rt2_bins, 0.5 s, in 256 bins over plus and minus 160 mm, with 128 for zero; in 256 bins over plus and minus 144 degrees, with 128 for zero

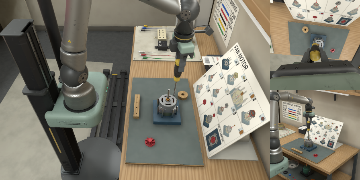R 473 -20 264, 1 -1 -100, 21 -98 1, 31. Base. Camera 342 -717 802, -5 72 -69, 100 5 -2

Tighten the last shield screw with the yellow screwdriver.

0 126 130 128 128 128 181 205 128 128 128
